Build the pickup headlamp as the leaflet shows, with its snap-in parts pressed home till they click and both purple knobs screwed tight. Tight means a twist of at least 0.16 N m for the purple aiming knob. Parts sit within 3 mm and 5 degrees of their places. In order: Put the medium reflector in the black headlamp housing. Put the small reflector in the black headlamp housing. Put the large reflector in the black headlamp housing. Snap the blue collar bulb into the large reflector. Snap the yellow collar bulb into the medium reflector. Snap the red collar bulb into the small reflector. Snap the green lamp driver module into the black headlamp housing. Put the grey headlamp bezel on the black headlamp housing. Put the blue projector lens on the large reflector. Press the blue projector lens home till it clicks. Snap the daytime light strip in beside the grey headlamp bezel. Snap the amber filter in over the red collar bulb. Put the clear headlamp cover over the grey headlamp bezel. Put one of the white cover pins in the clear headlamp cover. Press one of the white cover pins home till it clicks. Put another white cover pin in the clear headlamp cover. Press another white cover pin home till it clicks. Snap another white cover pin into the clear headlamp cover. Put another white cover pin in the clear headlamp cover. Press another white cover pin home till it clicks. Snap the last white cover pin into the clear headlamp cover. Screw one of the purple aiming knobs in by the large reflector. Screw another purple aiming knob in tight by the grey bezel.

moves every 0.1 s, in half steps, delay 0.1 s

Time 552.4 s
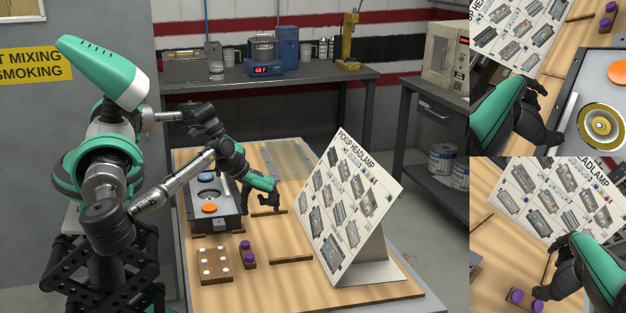C524 R516665521500600500599500516046t515505625i515589626m506544575r490540566l479539560e433634457 L498671592496600503411495546049t515497624i515410625m506457574r490460567l479461560e453647682

R511502530 L568502590498484498500l500501500
R524506561 L568500592498484498500l500500501
R534510589502500500500 L565502594498484500500i500499500
R539510604502502500500 L563502596498482500500
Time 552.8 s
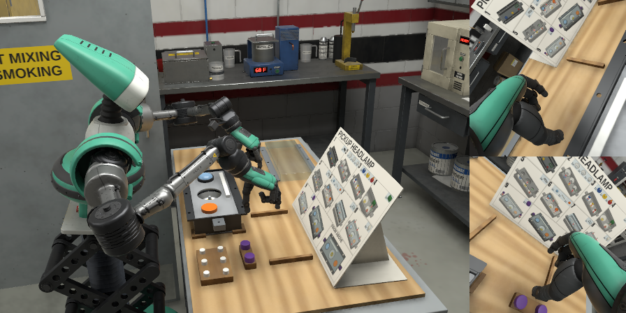C524 R519665529500600500599500516046t515505625i515589626m506544575r490540566l479539560e445638462 L512672610497600501407497536047t515496624i515411625m506457574r490460566l479461560e446647689

R542510611502502500500 L561502595496482497500
R542510611502502500500 L559502597496484497500e476494522
R540510610504502501500 L554502600498484498500e478492521
R540510610e581514587 L552500602498482498500e481494517
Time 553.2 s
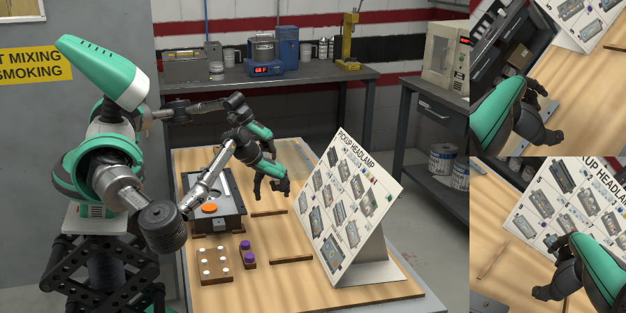C524 R528668551499600502599501515046t515505625i515589626m506544575r490540566l479539560e466646477 L524673629497600499403498525047t515496624i515411625m506457574r490460566l479461560e442646693

R542512610502502498500 L548502601498482498500e484498513
R542512610502502498500 L546502603496484497500
R540512610504502499500 L541504604498484500500
R540514610504502499500 L537504608498484500500
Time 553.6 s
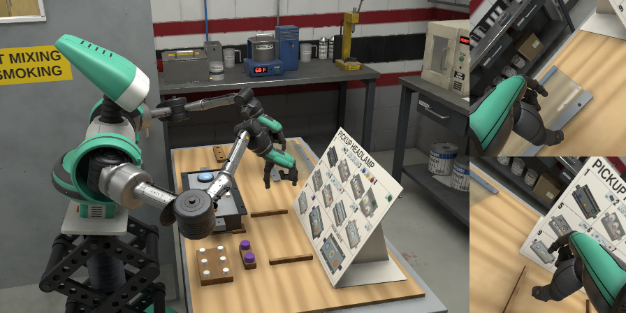C524 R536670574499600503599501514046t515505625i515589626m506544575r490540566l479539560e479647497 L534673650498600497401499513047t515496624i515411625m506457574r490460566l479461560e439646696

R543514609504502499500 L533504607498484498500
R543514609504502501500 L528504610498484498500
R543516609504502501500e523490603 L524504610498484498500
R542520610504502499500 L520506611498484498500
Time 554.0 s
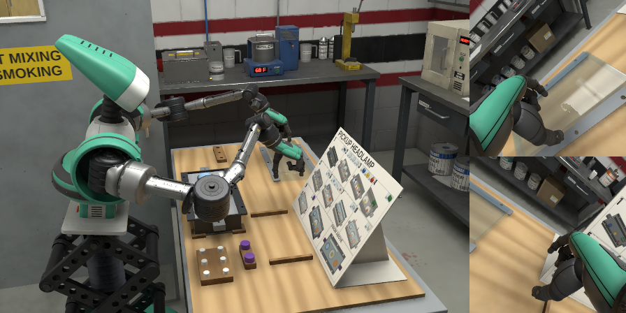C524 R545673596498600505599501512046t515505625i515589626m506544575r490540566l479539560e486647518 L541674672499600495400499502047t515496624i515411625m506457574r490460566l479461560e438646697

R543522609 L514508612498486498500e495494505
R539528604502502498500 L509510613498486498500e495490505
R534534585502502498500 L506512612498488498500
R524538561 L505518606500492498500
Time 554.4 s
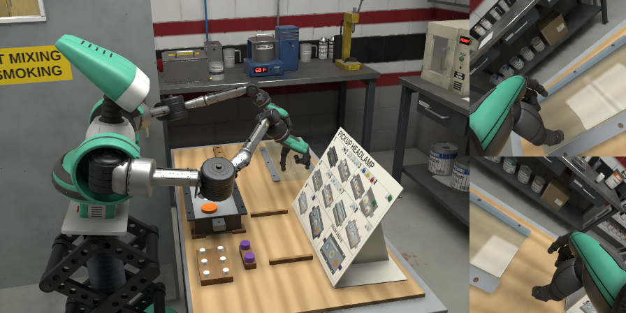C524 R553678617498600506599501511046t515505625i515589626m506544575r490540566l479539560e486645541 L544677695500600493400500492047t515496624i515411625m506457574r490460566l479461560e437645697

R515526531 L504524588500496498500
L502528563
L501520533
R501500496 L498508510
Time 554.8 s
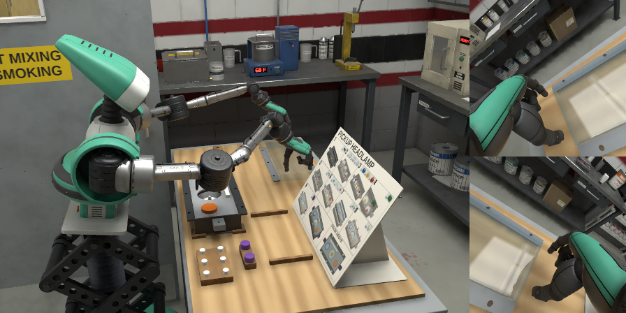C524 R555682624499600506599500511046t515505625i515589626m506544575r490540566l479539560e485645546 L545682711501600492401500490047t515496624i515411625m506457574r490460566l479461560e439645696

hold
hold
hold
R499514506 L504512490
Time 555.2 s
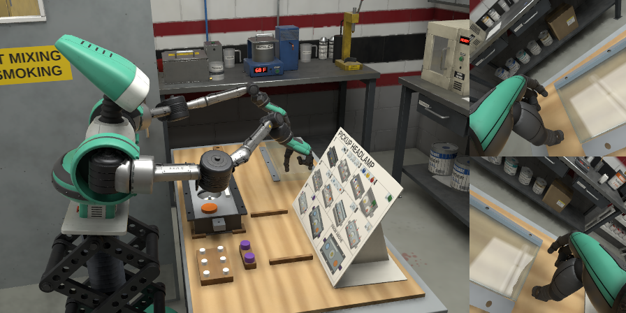C524 R555682623499600507599500511046t515505625i515589626m506544575r490540566l479539560e485646546 L545682712501600493401500490047t515496624i515411625m506457574r490460566l479461560e439645696

R498526510 L505526485
R498534510 L504536487500502500500
R500532502 L501534496
R498526500 L498528500
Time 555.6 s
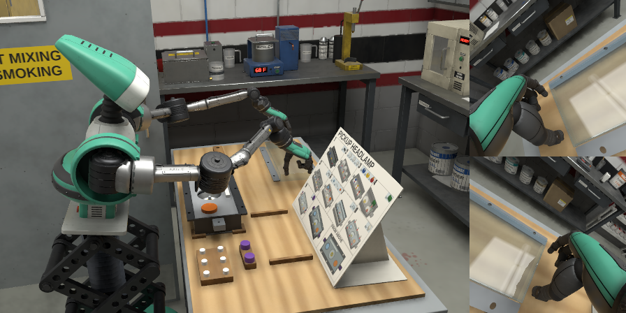C524 R555688625499600507599500511046t515505625i515589626m506544575r490540566l479539560e484648547 L546689709501600493400500490047t515496624i515411625m506457574r490460566l479461560e439648696

R498518500 L498518500
R500506500
L500502500
hold
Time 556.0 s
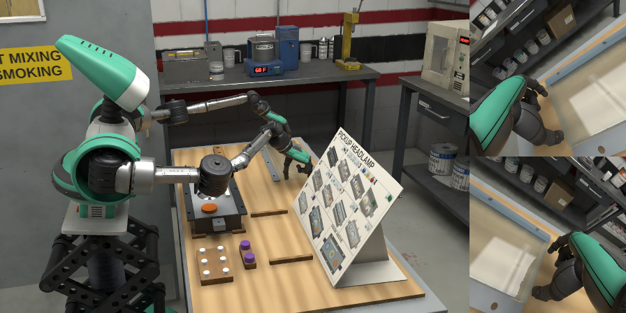C524 R555691625499600507599500511046t515505625i515589626m506544575r490540566l479539560e484649547 L546691709501600493400500490047t515496624i515411625m506457574r490460566l479461560e438649696

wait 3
R499500508 L499498492
R497500516 L501498484
R497498520e497488520 L501500482
R497498518e497484516 L501500482
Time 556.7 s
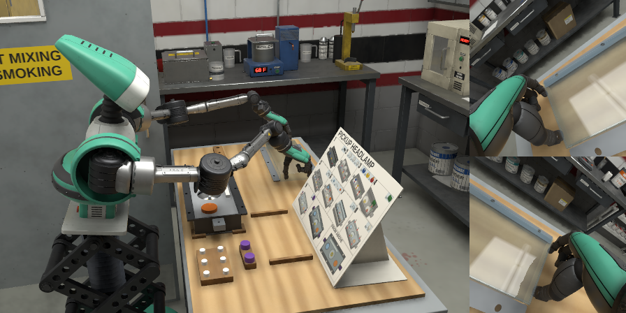C524 R555691627499600506599500511046t513505625i514588625m506544575r490540566l479539560e483648549 L546691708501600493400500490047t514496624i514410625m506457574r490460566l479461560e438649696

R495498519i501501500e497484516 L503500480
R495498519t504499500i502501500e497488516 L504498478
R495492517502498500500t506500500i503501500e500486512 L503494480t505500501
R493486517t508499500i504501500e501486508 L503488482
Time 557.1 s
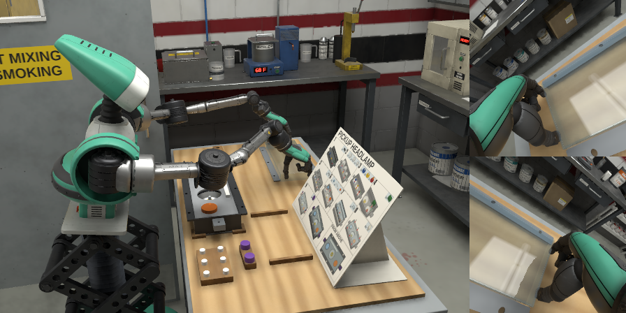C524 R556691628499600506600500509046t509505624i512589625m506544575r490540566l479539560e483646551 L545691707501600493401500489047t510495624i512410625m506457574r490460566l479461560e438649696

R491478515t509499500e501482504 L505480483t507501501i504502501
R491470515t511499500i505501500e501478504 L503470480t508501501i505502501
R491464515i506501501e501470506 L503464480t506500500i504502500l500500499
R491462515t512499501e501468506 L503462480t505500500m501500499r500500499
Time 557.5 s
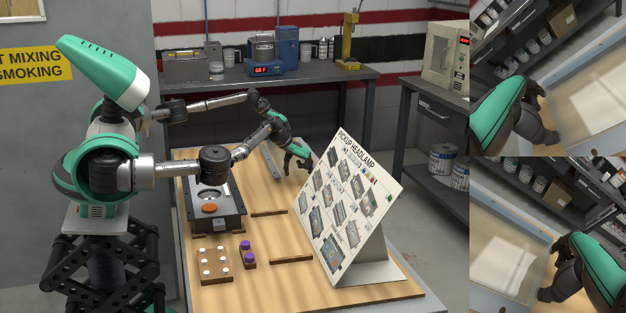C524 R556687628499600506600500509046t509505624i512589625m506544575r490540566l479539560e484643550 L545687707501600494401500489047t511496625i512410625m506457574r490460566l479461560e438648696

R491470517t513498501i506501501e499476508 L505470481i503501501
Rt514498501i506501501 Lt505499500i503502501l501500499
Rt514498500
Rt515499500i506501501
Rt510499500i504501500
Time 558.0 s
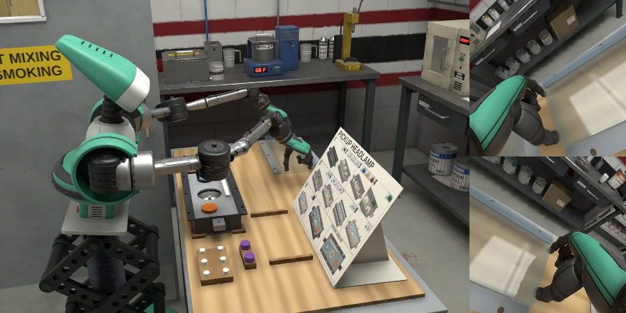C524 R556683627499600506600500509047t512504624i515589626m506544575r490540566l479539560e484639550 L545683707501600494401500488046t509494624i512409625m507457573r490460565l479461559e438647696

R489494516t505500500i502500500m500500499r500500499l500500499 B498498500
Rt503500501i501500500m500500498r500500498 B490492500
Rt503501500i501499500 B480482500
B469473500
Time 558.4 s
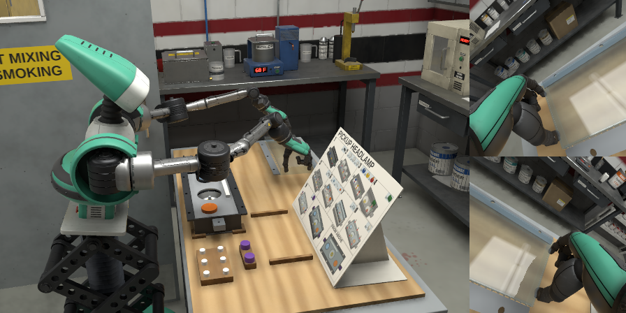C524 R553684625499600505600501509046t509505624i512589625m506544573r490540565l479539559e481639546 L543685704500600493401499488046t510494624i512409625m507457573r490460565l479461559e435647692

B462467500
B458464500
B458463501
B460465501
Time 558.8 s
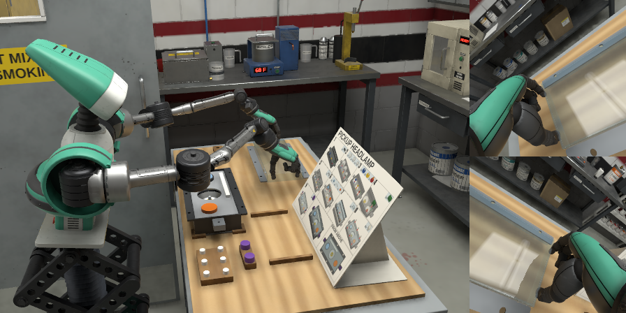C524 R539683607500600506600500509046t509505624i512589625m506544573r490540565l479539559e468639530 L528683686501600494401500488046t510494624i512409625m507457573r490460565l479461559e421647676

B466470500
B474478500
B485487500
hold
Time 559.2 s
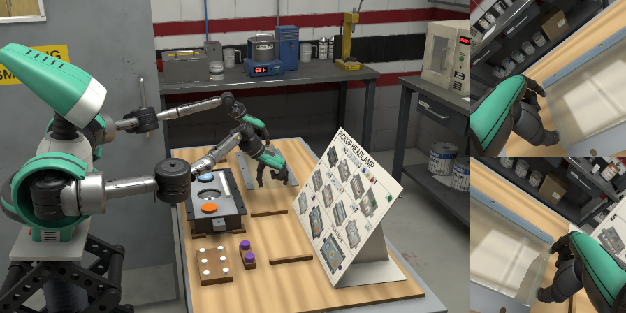C524 R529683596500600507600500509046t509505624i512589625m506544573r490540565l479539559e458639519 L519682675501600494401500488046t510494624i512410625m507457573r490460565l479461559e412647665

hold
hold
hold
hold
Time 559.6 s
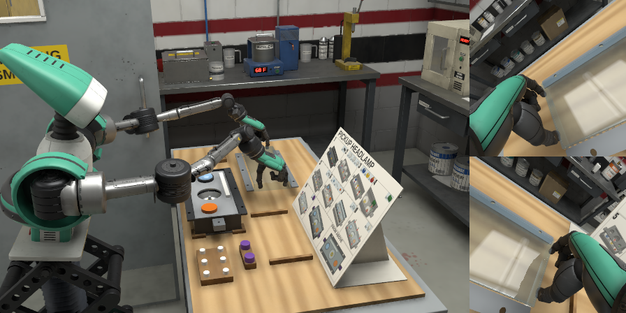C524 R530684597499600506600500509046t509505624i512589625m506544573r490540565l479539559e458639519 L520684676501600493401500488046t510494624i512410625m507457573r490460565l479461559e412647665

hold
hold
hold
hold
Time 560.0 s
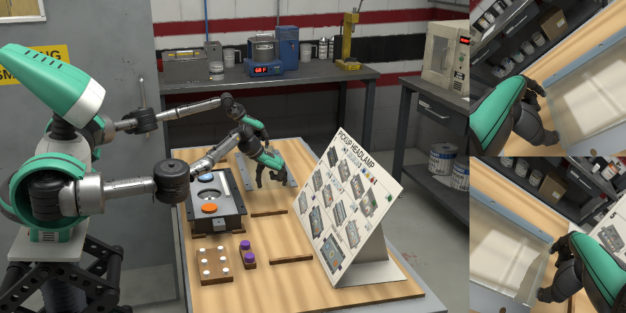C524 R530683596499600506600500509046t509505624i512589625m506544573r490540565l479539559e458639519 L520683676501600493401500488046t510494624i512410625m507457573r490460565l479461559e412647665

hold
R486468510 L500470476
R483444503e504470490 L495444471
R473422491e509460471 L483424459498504500500
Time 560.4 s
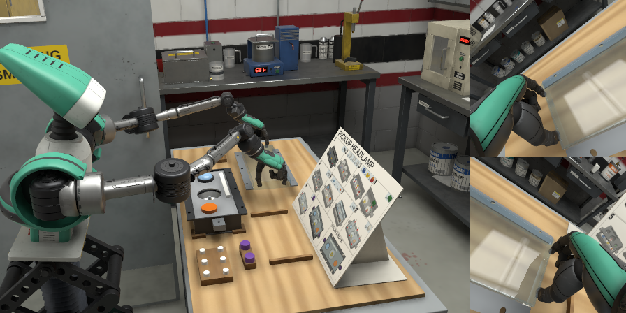C524 R529679595500600506600500509046t508505624i512589625m506544573r490540565l479539559e459637517 L519679675501600494401500488046t510494624i512410625m507457573r490460565l479461559e412645665

R461422477502494500500e512464451 L471422444
R448436461502492500500 L455436428498502500500
R440456447 L445456416
R433476440500492500500 L436480408500502500500
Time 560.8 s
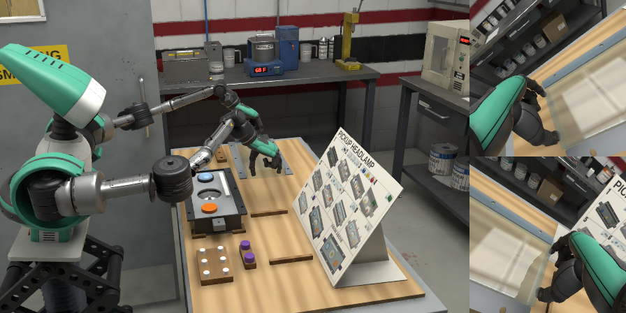C524 R523668588500600507599499510046t509505624i512589625m506544573r490540565l479539559e461632507 L512668667501600494401500487046t509495624i512410625m507457573r490460565l479461558e407643668

R431488440 L434490408
R431494440500492502500 L432496407498502502500
R431496438502492502500e488502413 L432496407
R429496437502492502500 L433498406498502502500
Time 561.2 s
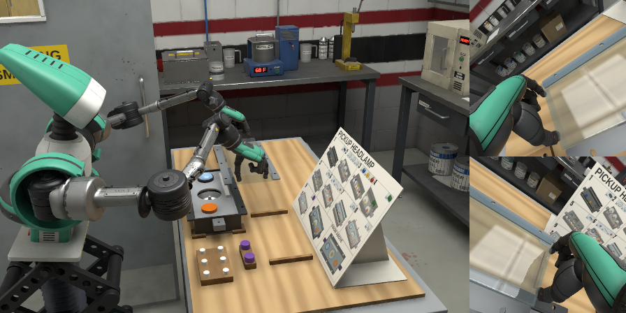C524 R509666571500600507599499512046t509505624i512589625m506544573r490540565l479539559e460633484 L497666650502600494401501485046t509495624i512410625m507457573r490460565l479461559e394643675

R429496437500492502500 L433498406498502502500
R429498437500492502500 L432498407
R431498438500492500500 L432498407498502502500
R429504437 L434504410
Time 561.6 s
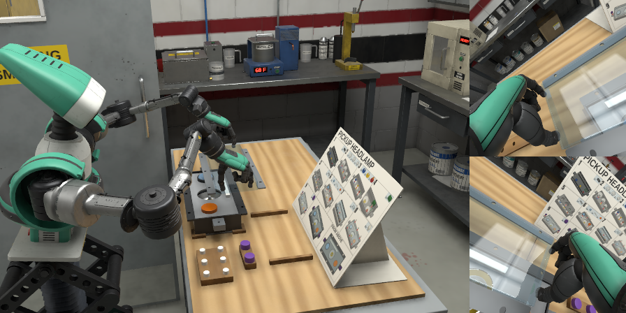C524 R497666557500600507599499514046t509506624i512589625m506544573r490540565l479539559e455634467 L483666635502600494402501483046t509495624i512410625m507457573r490460565l479461558e387642677

R431510440e463502429 L438510412e489494502
R441520454 L450520425
R457526468 L463526441
R473520489 L480520462
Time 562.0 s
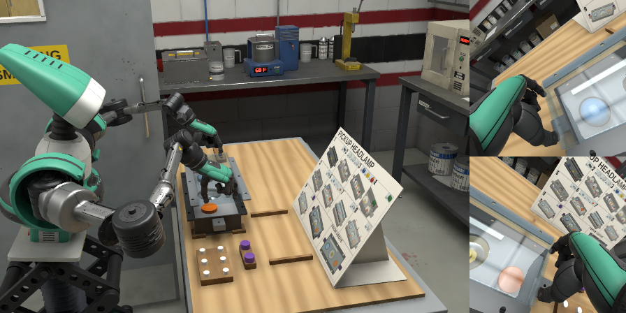C524 R486670544500600507599499514046t509506624i512589625m506544573r490540565l479539559e448636454 L473670623502600494402500482046t508495624i512410625m507457573r490460565l479461558e385642677

L492508476
hold
hold
hold
R491510507501494504500 L497506479497506504500
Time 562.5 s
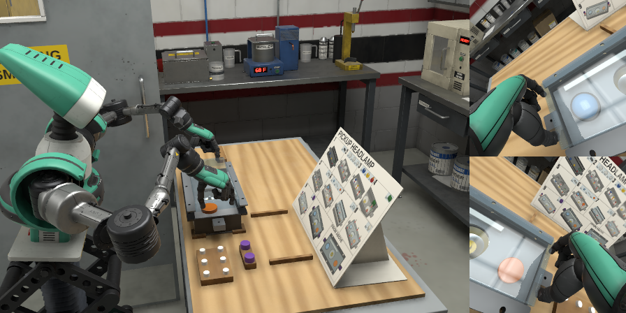C524 R485671543499600506599500514046t509506624i512589625m506544573r490540565l479539559e447636453 L472671622501600494402500482046t508495624i512410625m507457573r490460565l479461558e384642677

R489520502501494506500 L496514477499504506500
R491522505501494506500 L496516477499504506500
R492514509 L499512482
R494506513 L500506488
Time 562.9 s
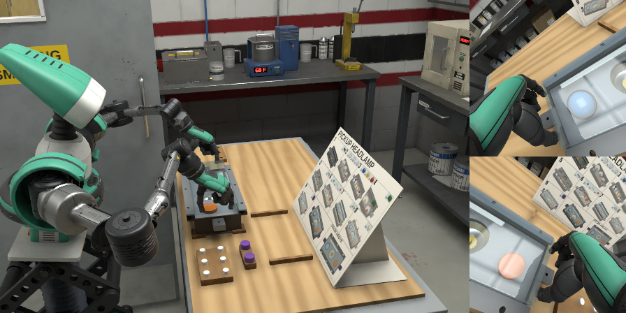C524 R485674542495600506599504514046t509506624i512589625m506544573r490540565l479539559e446638452 L471674621498600494402497482046t508495624i512410625m507457573r490460565l479461558e386643677

R491500517 L499502492
R493502517504494501500
R494504511 L500498488500504500500
R500502510 L505498485
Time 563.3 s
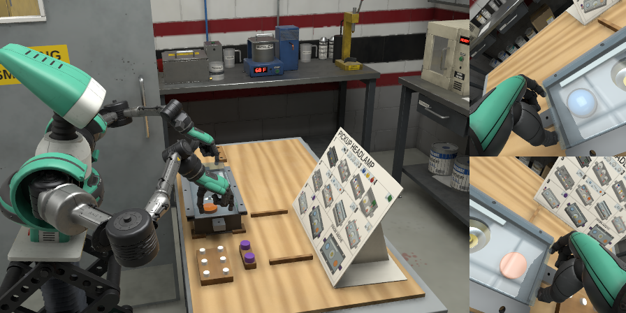C524 R485676543495600507599504515046t509506624i512589625m506544573r490540565l479539559e446638452 L471675622498600494402497482046t508495624i512410625m507457573r490460565l479461558e385643677

R503500509502496498500 L509498485
R500502510503496496500 L506502487500506498500
R494504509503496494500 L500504486501506494500
R492506509501494494500 L496506485
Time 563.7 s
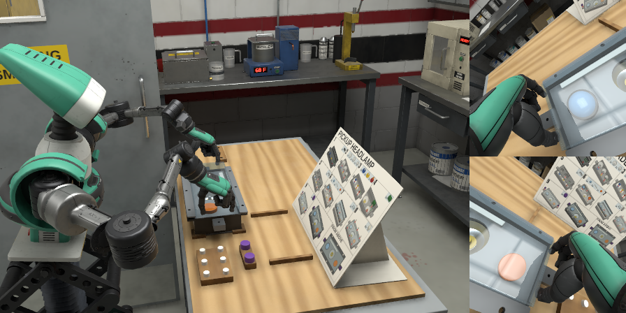C524 R486676543496600508599503514046t509505624i512588625m506544573r490540565l479539559e446639451 L472675622498600495402497483046t509495624i512411625m507457573r490460565l479461558e386643677

R490506509501494494500 L496504485499504496500
L498502486
L498500486498504498500
hold
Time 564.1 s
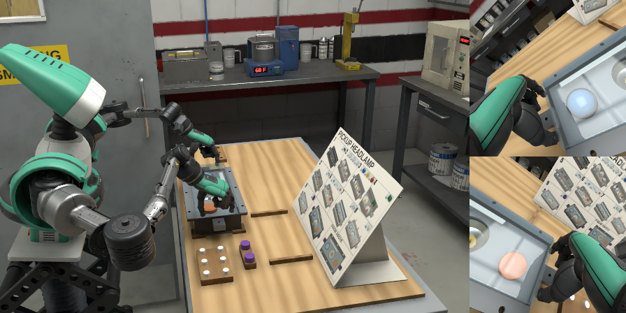C524 R485677543499600508599500515046t510505624i512589625m506544573r490540565l479539559e445639450 L471676621501600496402500483046t509495624i512410625m507457573r490460565l479461558e384643677

hold
R496500501 L499498496t506500501
R497498491t505499501i503500501 L497496506t506501501i503501501
R499496482t505497501i503502501m500500501r500500501l500500501 L496494513t506503501i503499501m499500501r500500501l500500501
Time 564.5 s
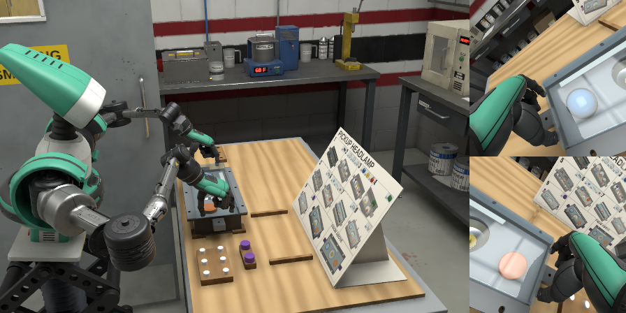C524 R485677542499600509599500516046t511505624i513589625m506544573r490540565l479539559e444639449 L471676622501600495401500483046t510495624i512410625m507457573r490460565l479461558e383643678

R500490478t503496500i502503500 L495488519t504504500i502497500
R502474478500500500500 L495472519
R501462484t500498500i500502500m500500501r500500501 L495462515
R502470490i500501500 L498470510
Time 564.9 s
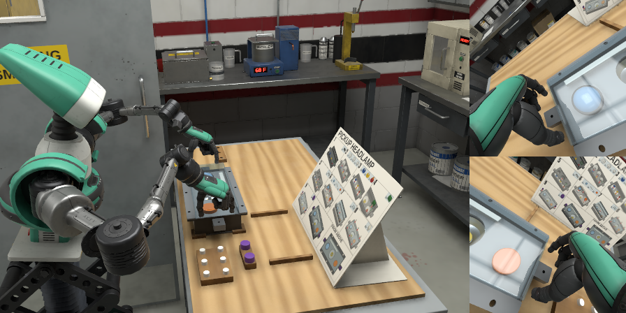C524 R485674538499600509599500517051t515502624i515592625m506544574r490540566l479539559e442638446 L470672625501600495401500484051t515499624i515408625m506457574r490460566l479461559e380641678

R501488496 L499488504
hold
hold
R500500486498486498500t500505500i500495500e481494481 L493492517502510500500
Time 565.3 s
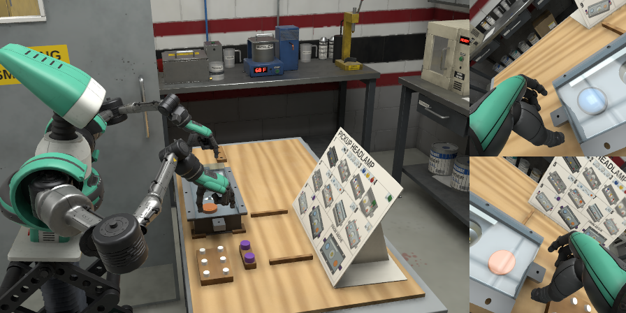C524 R486671537499600509599500517052t515501625i515592626m506544574r490540566l479539560e442637446 L470670626501600495401500484052t515499624i515407625m506457574r490460566l479461559e380641678

R502502474498474498500t500511500i500490500 L486486532502520498500
R501502470498464498500t500511500i500489500 L481484539502528498500
R500502474498460498500t500511500i500489500 L482486535502532500500
R502502476498460498500t500510500i500488500 L484486536502534500500
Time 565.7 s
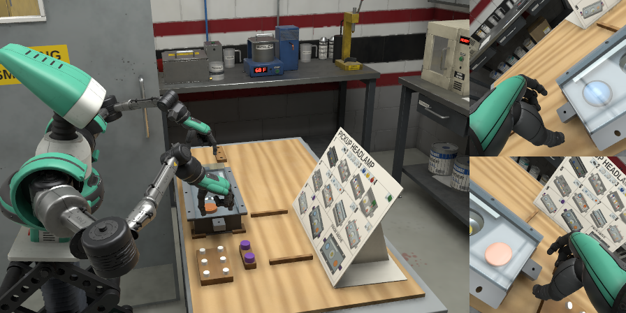C524 R486672533498600507594499535037t515511625i515582626m506544574r490540566l479539560e434637440 L467668632501600497400501499052t515499624i515407625m506457574r490460566l479461559e371637679

R504504476498460498500t500509500i500488500 L486486536502534500500
R504504478498458498500t500509500i500489500 L484488536504534499500
R502504478498458498500t500509500i500494500 L484492536504532499500
R501502480498460498500t500501499i500497499 L484502536502528500500
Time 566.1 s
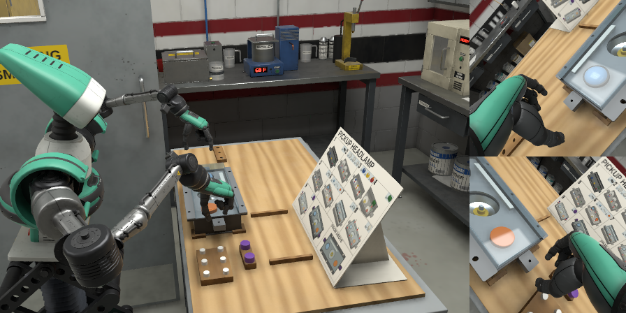C524 R486672528498600506580499560020t515522625i515569626m506544574r490540566l479539560e429638435 L464665639501600499403501523052t515499624i515407625m506457574r490460566l479461559e363634679

R501502480498460498500t501508498i501489497m500500498r500500498l500500499 L486510532502524500500
R501504480498458498500t500503500i500499500m501500500r499500500l500501500 L492510521
R501506480498458498500t500507499i500494499m500500499r500500499l500500499 L496504510
R501506480498458498500t501512497i501490497m500500497r500500497l501501498
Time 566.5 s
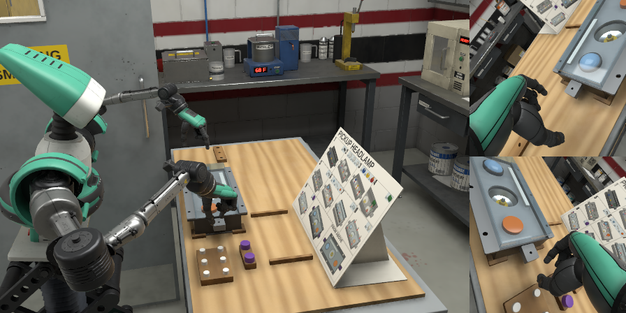C524 R486673524497600504559498581010t515528624i516563625m507544573r490540565l479539559e426638434 L462667645501600500406501535052t515499624i515407625m506457574r490460566l479461559e360633678

R501506480498458498500t499500500i499500500m500500501r500500501l501500500
R503506480498460498500t500496501i499506501m500500502l500500501
R503506480498460498500m500500502r500500502e506498503
R501510480496458497500t500496501i499505501m500500501
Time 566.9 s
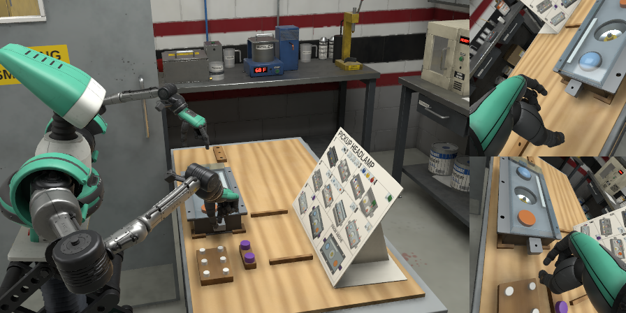C524 R487675520498600503534498594008t515530624i515563624m507544574r490540566l479539559e427639434 L462667645500600500406500535052t515499624i515407625m506457574r490460566l479461559e360633678

R501512482496458497500i500502501
R501516484498458498500
R501518484498460498500
R500524486498464498500
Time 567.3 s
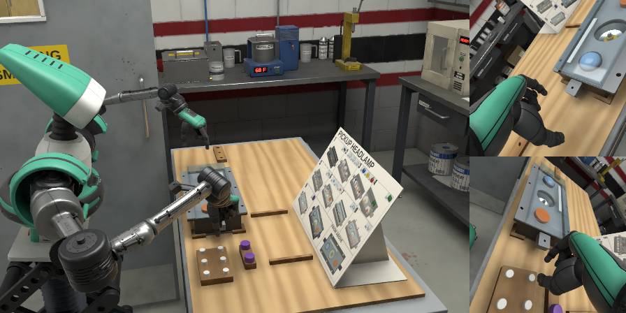C524 R487677517499600501505499600013t515527624i515566626m507544574r490540566l478539559e429640436 L462666645500600500406500535052t515499624i515407625m506457574r490460566l479461559e360633678

R502528490498470498500
R501520494498482500500
hold
R500500500500500500500
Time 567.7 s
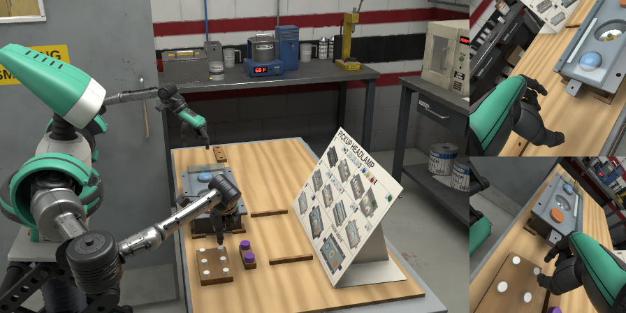C524 R487682515500600500487500599013t515527624i515566626m507544574r490540566l478539559e431641437 L462667645500600500406500535052t515499624i515407625m506457574r490460566l479461559e360633678

hold
hold
R498514498 Lt500494500i500506500
R500528498 Lt500488500i500512500
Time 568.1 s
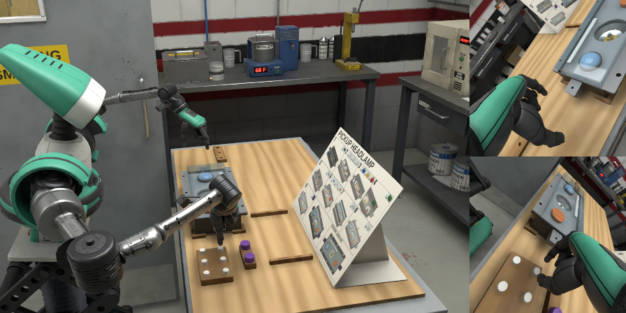C524 R487682515500600500487500599013t515527624i515566626m507544574r490540566l478539559e431642437 L462666645500600500406500535050t515498624i515409625m506457574r490460566l479461559e360633678

R500536498 Lt500488500i500512500
R500532500 Lt500488500i500512500
R500526500 Lt500490500i500505500
R500516500 Li500505500
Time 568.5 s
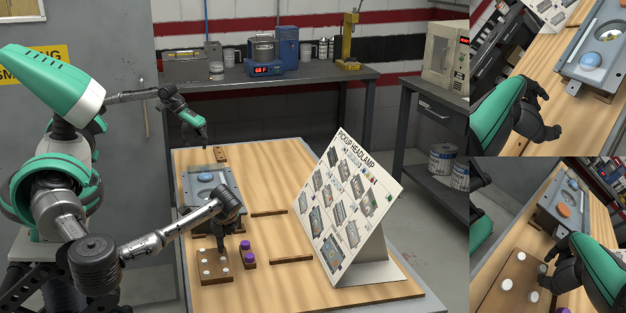C524 R487689515500600500487500599013t515527624i515566626m507544574r490540566l478539559e430643437 L462667645500600500406500535029t515484624i515423625m506457574r490460566l479461559e360633678

Lt500498500i500504500
Lt500498500i500504500
Lt500496499i500506499
Lt500499500i500501500
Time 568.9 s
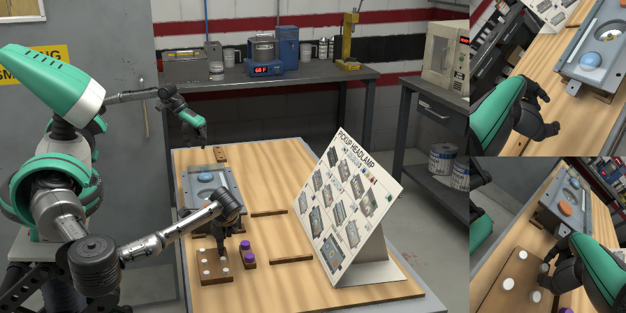C524 R487690515500600500487500599013t515527624i515566626m507544574r490540566l478539559e430644437 L462667645500600500406500535021t515479624i515428625m506457574r490460566l479461559e360633678

Lt500495499i500506499
Rt500505500i500494500 Lt500501500i500499500
R500498500
Ri500494500
R500498502t500505500i500498500
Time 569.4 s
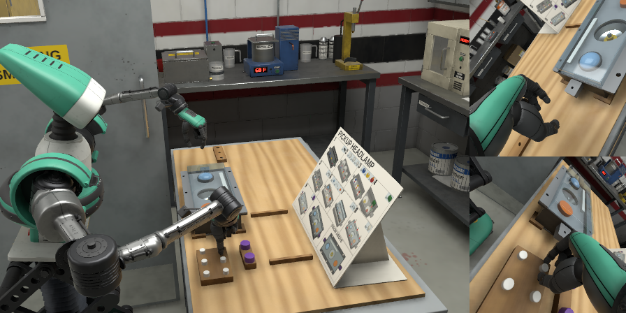C524 R487690515500600500487500599006t515531624i515561626m507544574r490540566l478539559e430644437 L462667645500600500406500535021t515479624i515428625m506457574r490460566l479461559e360633678

Rt500504500
R498498500t500499500i500498499
Rt500503499i501493498m500500499r500500499
Rt501506498i502490497m500500497r500500497l501500497
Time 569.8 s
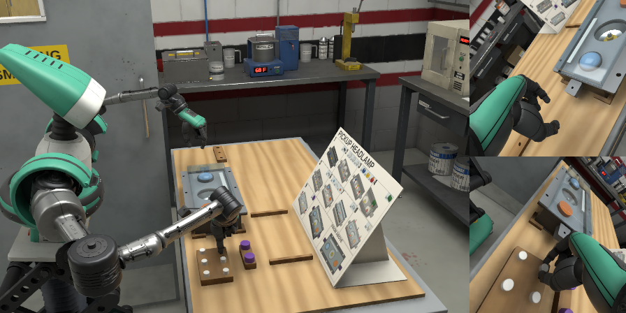C524 R487689515500600500487500599005t515532625i516560625m507544574r490540566l478539559e430643437 L462666645500600500406500535022t515479624i515427625m506457574r490460566l479461559e360633678

Rt501506498i501493498
Rt501506498m500500497r500500497
Rm500500497r500500497l500500498
R500498500t501507498m500500497l500500498
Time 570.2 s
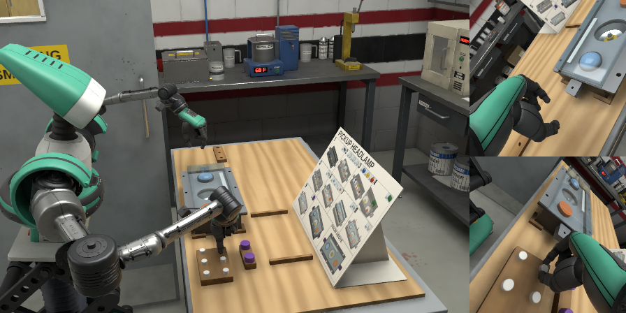C524 R487689515500600500487500599004t515532624i516559625m507544571r490540562l479539556e430643437 L462667645500600500406500535022t515479624i515427625m506457574r490460566l479461559e360633678

R500488500m500500497r500500497l500501498
R500478500m500500497r500501498l501501498
R500468500i501493498m500500497r500501498
R500462500m500500497r500501498l500501498
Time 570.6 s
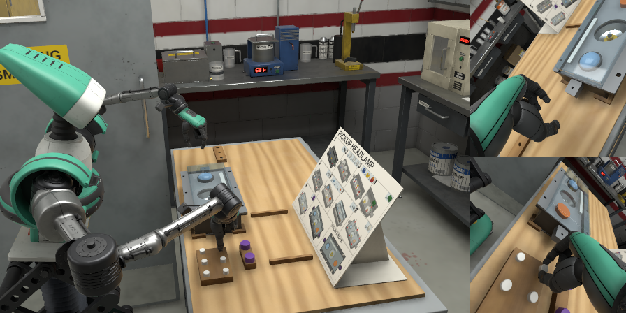C524 R487686515500600500487500599004t515532624i516559625m507544567r490541559l479540554e430643437 L462667645500600500406500535022t515479624i515427625m506457574r490460566l479461559e360633678

R499444506e509482506
R499430518t501507498m500501498r500501498e516478511
R500426547
R504434574
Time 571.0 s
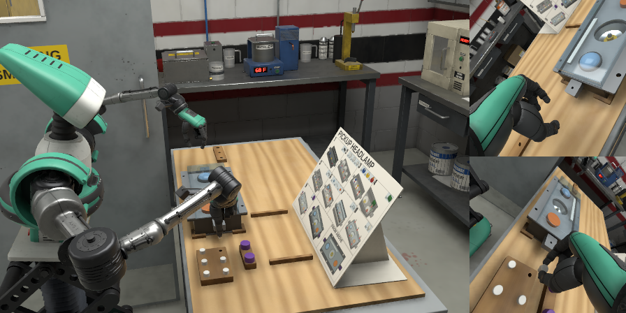C524 R487673519500600500488500599004t515533624i516559625m507545564r490541557l478541552e434639439 L462666645500600500406500535022t515479624i515427625m506457574r490460566l479461559e360632678

R506448594t500508498i501492498m500500499r499501499l500501499
R507460603
R506472607t501508498e558486567
R504478608r500501499e555484572
